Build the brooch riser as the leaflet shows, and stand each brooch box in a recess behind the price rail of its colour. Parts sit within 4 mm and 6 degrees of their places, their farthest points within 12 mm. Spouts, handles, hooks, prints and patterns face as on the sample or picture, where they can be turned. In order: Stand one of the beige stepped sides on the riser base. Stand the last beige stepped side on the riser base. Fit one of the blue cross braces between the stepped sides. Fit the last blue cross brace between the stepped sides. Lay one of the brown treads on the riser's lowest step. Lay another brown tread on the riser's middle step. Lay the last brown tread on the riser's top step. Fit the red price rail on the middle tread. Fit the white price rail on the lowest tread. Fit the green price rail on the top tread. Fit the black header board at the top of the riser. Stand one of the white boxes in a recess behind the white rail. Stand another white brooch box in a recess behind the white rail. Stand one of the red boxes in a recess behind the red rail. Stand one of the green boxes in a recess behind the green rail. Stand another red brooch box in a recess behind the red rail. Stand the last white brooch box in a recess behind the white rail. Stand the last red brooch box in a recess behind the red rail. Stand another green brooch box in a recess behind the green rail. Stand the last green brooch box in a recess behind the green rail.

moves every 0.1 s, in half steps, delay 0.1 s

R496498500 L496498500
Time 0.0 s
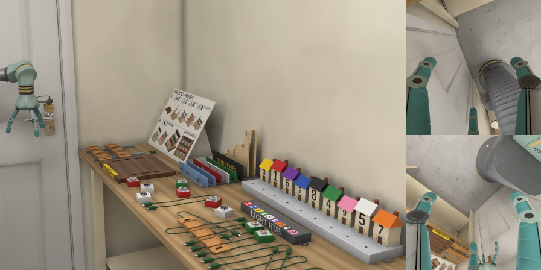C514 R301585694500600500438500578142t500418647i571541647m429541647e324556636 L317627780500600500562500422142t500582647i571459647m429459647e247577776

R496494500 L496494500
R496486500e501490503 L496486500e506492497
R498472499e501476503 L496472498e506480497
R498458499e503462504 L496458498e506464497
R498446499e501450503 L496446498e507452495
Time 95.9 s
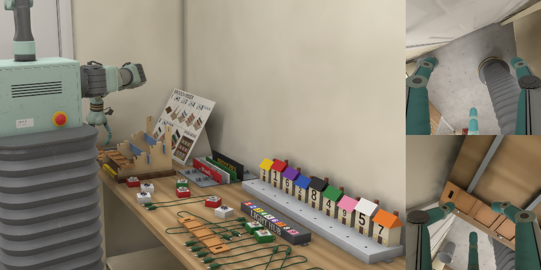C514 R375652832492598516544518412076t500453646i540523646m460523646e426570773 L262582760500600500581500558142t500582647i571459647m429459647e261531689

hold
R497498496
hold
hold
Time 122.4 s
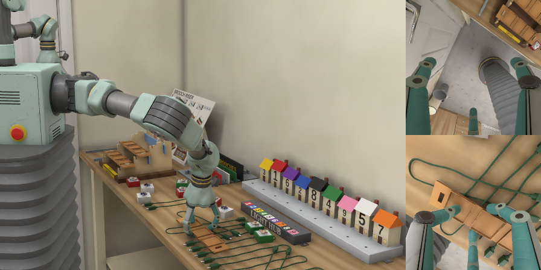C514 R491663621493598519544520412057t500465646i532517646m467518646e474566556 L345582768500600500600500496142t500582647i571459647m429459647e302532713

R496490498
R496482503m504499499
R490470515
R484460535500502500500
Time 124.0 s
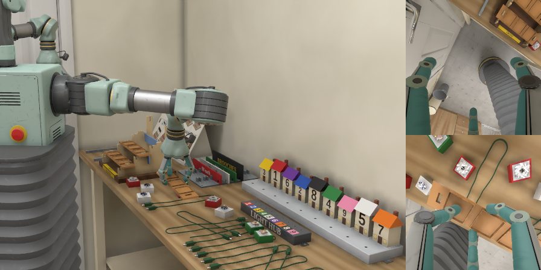C514 R470641676494598517538518409057t500465646i532517647m468517646e499567599 L345582768500600500600500496142t500582647i571459647m429459647e302532713

R445454627497506501500
R447454628
R445456627500504500500e488472661 Le508504502
R447456628500504500500
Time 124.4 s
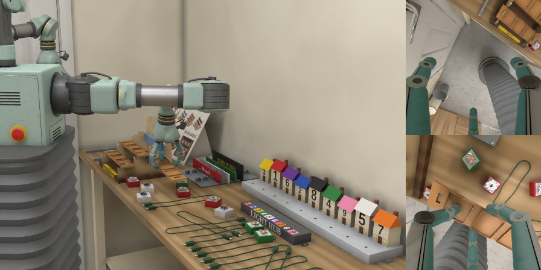C514 R461634697494599516535517408057t500465646i532517647m468517646e502565626 L345582768500600500600500496142t500582647i571459647m429459647e302532713

R445454627500504500500
R447454628500506500500
R444454629
R444454629500504500500
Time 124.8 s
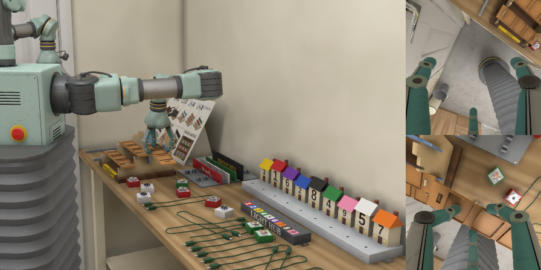C514 R452627719494599515533516407057t500465646i532517647m468517646e497560650 L345582768500600500600500496142t500582647i571459647m429459647e302532713

R445456627497504501500
R446456625
R451458616500504500500
R455462603500504500500
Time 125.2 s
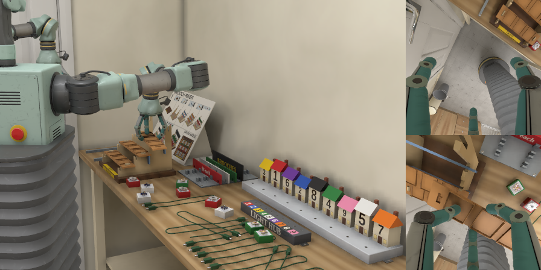C514 R443621740494599513531515406057t500465646i532517647m468517646e487555671 L345582768500600500600500496142t500582647i571459647m429459647e302532713

R466470579
R475478552
R486486527
hold
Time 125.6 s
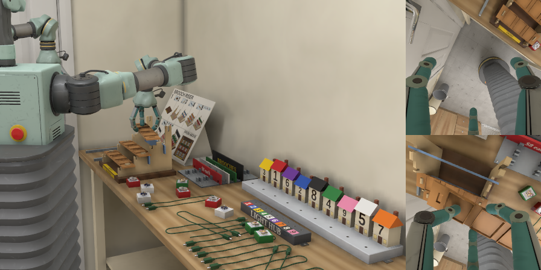C514 R438616754494599513529514405057t500465646i532517647m468517646e477553683 L345582769500600500600500496142t500582647i571459647m429459647e302532713

hold
hold
hold
hold
hold
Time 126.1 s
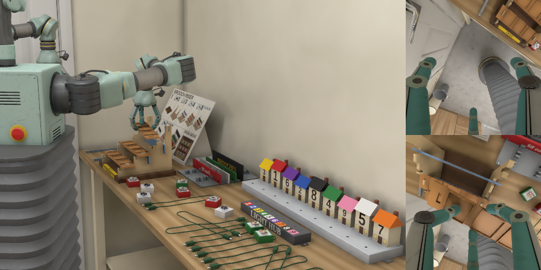C514 R438616754494599514529515405057t500465646i532517647m468517646e476552684 L345581768500600500600500496142t500582647i571459647m429459647e302532713

R497498496
R498498495
hold
hold
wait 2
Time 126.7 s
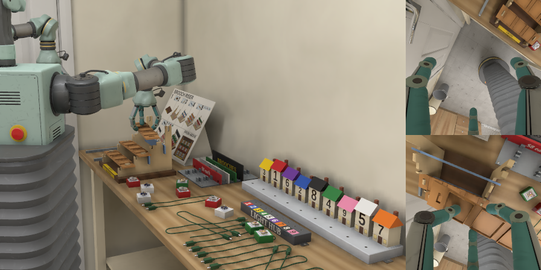C514 R438616754494599514529515406057t500465646i532517647m468517646e476553684 L345582768500600500600500496142t500582647i571459647m429459647e302532713

B503498503
B511491511
B523482522
B533474531
B538470535
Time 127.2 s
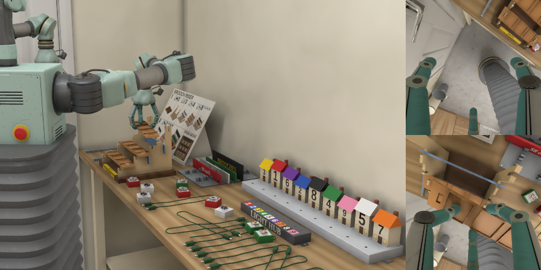C514 R436615759494599514532516407057t500465646i532517646m468517646e478553692 L343581770500600501600500499142t500582647i571459647m429459647e303532715

B537471533
B530477527
B518486517
hold
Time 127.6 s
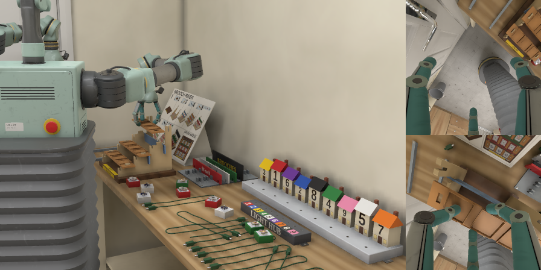C514 R436618784492599512540514410057t500465646i532517647m468517646e482553718 L343583787499600499600501508142t500582647i571459647m429459647e305532724

hold
hold
hold
hold
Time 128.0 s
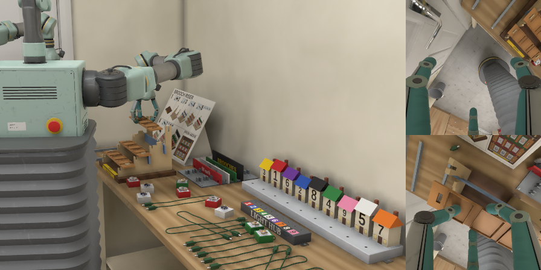C514 R433615783492599514542516410057t500465646i532517646m468517646e482552720 L339580784500600501600500509142t500582647i571459647m429459647e303531724

hold
hold
hold
hold
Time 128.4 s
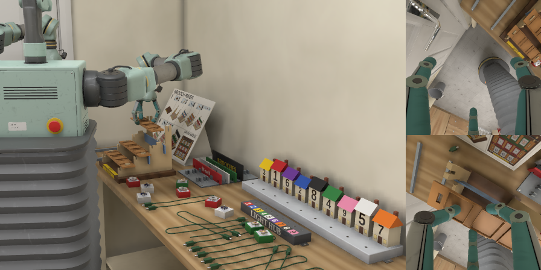C514 R435617785492599512541515410057t500465646i532517647m468517646e482553720 L341582787500600499600500509142t500582647i571459647m429459647e306532725

hold
hold
hold
hold
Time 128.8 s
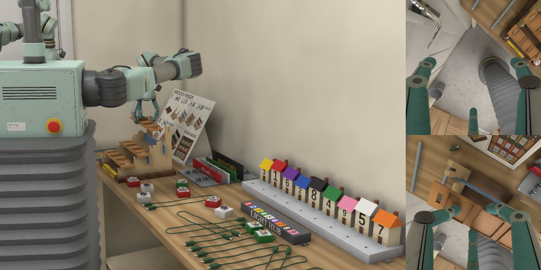C514 R434616784492599513542515410057t500465646i532517647m468517646e482552720 L340581785500600500600500509142t500582647i571459647m429459647e305532725

R499504502 L499498497
R499512502497500501500
R500522504 L495496493
R502530505495500502500
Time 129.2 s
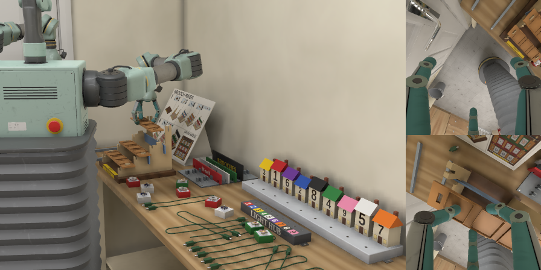C514 R435617785492599512541515410057t500465646i532517646m468517646e482553720 L341582786500600500600500509142t500582647i571459647m429459647e305532725

R503534506
R502532505
R501526503
R498518499
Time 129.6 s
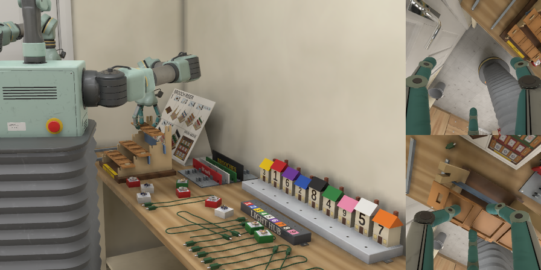C514 R435623786491599510541513410057t500465646i532517647m468517646e480556722 L340581786500600500600500509142t500582647i571459647m429459647e305532725

R497510496
R497504496
hold
hold
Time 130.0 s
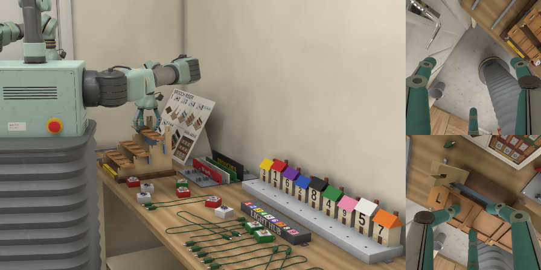C514 R435626786491599510541513410057t500465646i532517646m468517646e480558722 L341581786500600500600500509142t500582647i571459647m429459647e305532725

R499498497
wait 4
R499498497
R501498498
R504502500500498500500
R507504499
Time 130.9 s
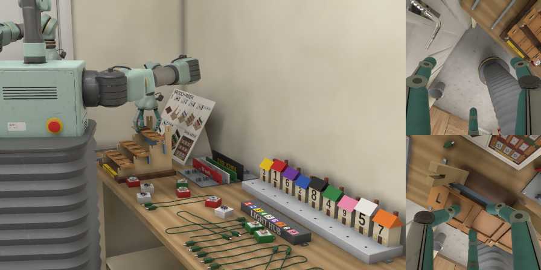C514 R435626786491599510541513410057t500465646i532517647m468517646e480558722 L341581786500600500600500509142t500582647i571459647m429459647e305532725

R507506499
R507508499
hold
R501504498
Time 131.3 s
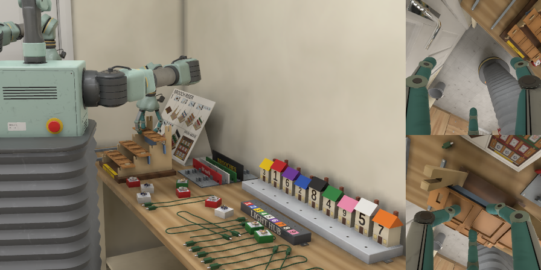C514 R437628787491599510542513410057t500465646i532517647m468517646e481559722 L341581786500600500600500509142t500582647i571459647m429459647e305532725

hold
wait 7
R499498497
R499500497
R499504497
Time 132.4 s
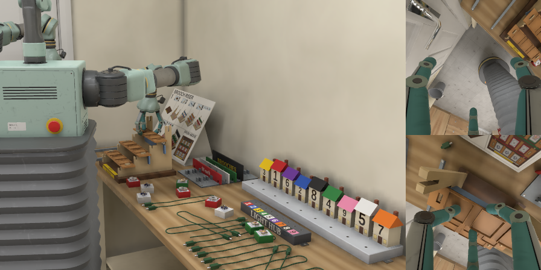C514 R437629787491599510542513410057t500465646i532517647m468517646e481559722 L341581786500600500600500509142t500582647i571459647m429459647e305532725

R497508496498502499500
R497510496
R497512496
R497512496
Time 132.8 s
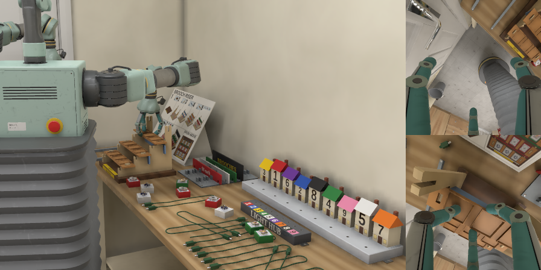C514 R437630787491599509542512410056t500465646i532517646m468517646e480560722 L341581786500600500600500509142t500582647i571459647m429459647e305532725

R497510496t500502500i496499499m503499500
R497508496m503499500
R499506497t500502500
Rt500498501i499502501m501502501
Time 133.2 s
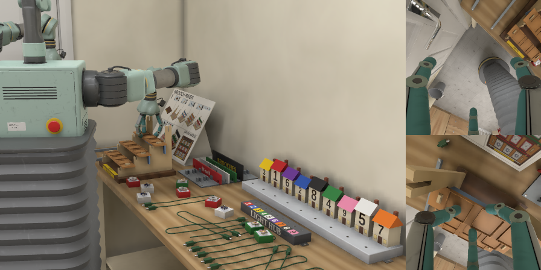C514 R437632787491599509541512410054t500466646i531516646m468516646e480561722 L341581786500600500600500509142t500582647i571459647m429459647e305532725

hold
Ri499503501m502502501
Ri498502500m503501500
Rt500497501i497501500m504501500
hold
Rt500496501m505500500
Ri497500499
Ri496500499m505500499
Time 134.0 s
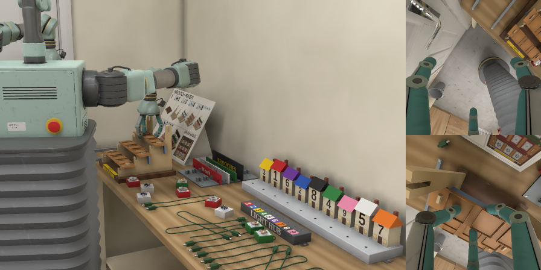C514 R437632787491599510541512410057t500465647i532518647m468518647e480561722 L341581786500600500600500509142t500582647i571459647m429459647e305532725

Rm505500499
Ri496500499
Rm506500499
R499496497500500500500i495500499
hold
Rm507499498
Ri495499498
R497498496
Rt500492500i501503499m501503499
Rt500491499m500503498
Rt500492500i502504500m499504499
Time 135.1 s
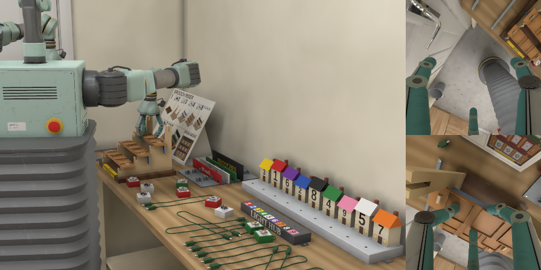C514 R437632787491599510541513410059t500462647i533518646m468519647e480561722 L341581786500600500600500509142t500582647i571459647m429459647e305532725

Rt500499500m498503500
Rt500503500i502502500m498502500
Ri502500500m497500501
Rm497499501
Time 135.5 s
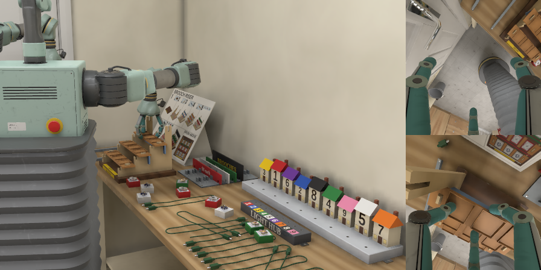C514 R437632787491599509541512410068t500456647i534522646m466522646e480561722 L341581786500600500600500509142t500582647i571459647m429459647e305532725

R497494496
R497490496i501499500
R499482497
R499474497
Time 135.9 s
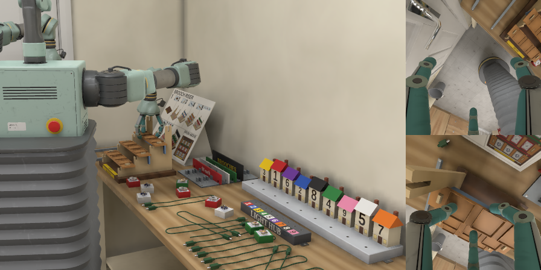C514 R437632787491599509541512410069t500458647i536521646m463521647e480561722 L341581786500600500600500509142t500582647i571459647m429459647e305532725

R499468497
R497468496
R497474496
R497480496
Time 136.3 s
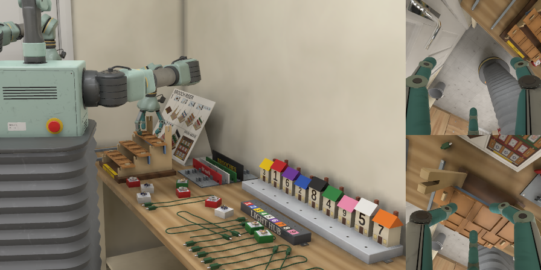C514 R437627787491599509541512410069t500458647i536521646m463521647e481559722 L341581786500600500600500509142t500582647i571459647m429459647e305532725

hold
R498494499
hold
hold
hold
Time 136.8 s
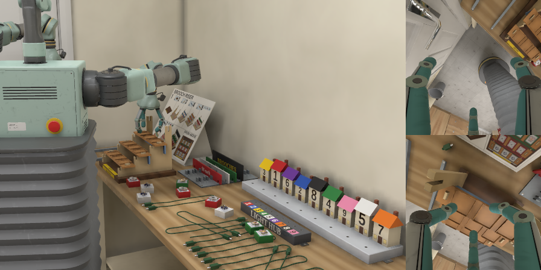C514 R437626787491599509541512410069t500458647i536521646m463521647e480558722 L341581786500600500600500509142t500582647i571459647m429459647e305532725

R497486496t500504500i497498501m504498500
R498470495t500512500i490494501m510494500
R501444494t500512500m510494500
R506424492500502500500t500512500i489494500m511493500
R522416484499506497500t500512500i488494500m511493500
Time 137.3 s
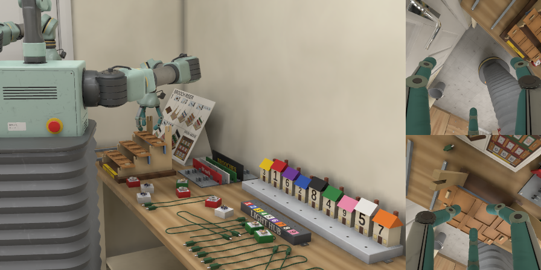C514 R437623787491599509541512410051t500467647i529517647m471517647e481556722 L341581786500600500600500509142t500582647i571459647m429459647e305532725

R544422471497512496500t500512500i489494500m511494500
R572446456497518496500t500504499i494496498m506497498
R595470443495522497500t500514494i482490491m517490491
R611490434493526496500t500504499i495497498m505497498
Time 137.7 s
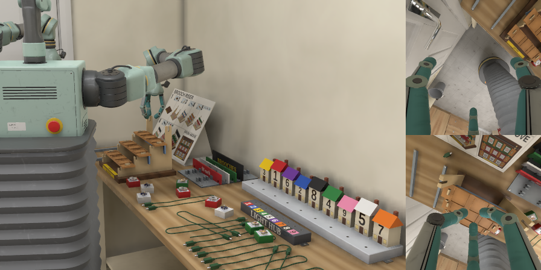C514 R444610784493599509537511408025t500480647i518510647m482510647e485550717 L340581786500600500600500509142t500582647i571459647m429459647e305532725

R617498430493528496500t500510496i488493494m512493494
R620500430494530495500t500495503i506504504m494503504
R621502428494530495500t500501500i498499500m502499500
R620500430494530495500t500494504i508505505m492504505
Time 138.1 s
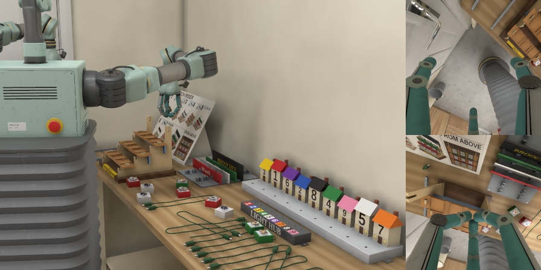C514 R463610773496600507522508403004t500488643i508504642m492505642e496550705 L341581786500600500600500509142t500582647i571459647m429459647e305532725

R620502430493528496500t500497502m495503503
R617504430493528496500i505503502
R614510433493526496500
R598530443493524496500t500499500
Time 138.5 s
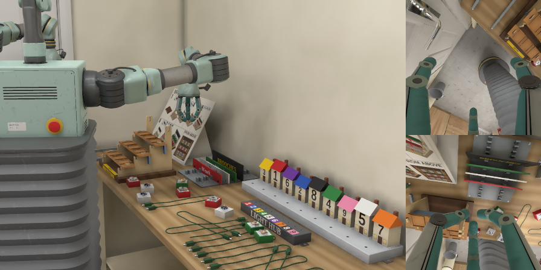C514 R484610762499600504505504400018t500483647i515509647m485508646e505552692 L341581786500600500600500509142t500582647i571459647m429459647e305532725

R576552454495518497500
R547584470496512498500
R524608483498506499500
R509624491
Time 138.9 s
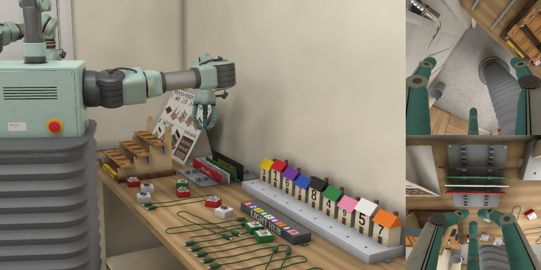C514 R498618754500600500494501400020t500482647i515509646m485509647e510557683 L341581786500600500600500509142t500582647i571459647m429459647e305532725

R501626494
R497612496e491528527
R497594496e491520527
R497566496
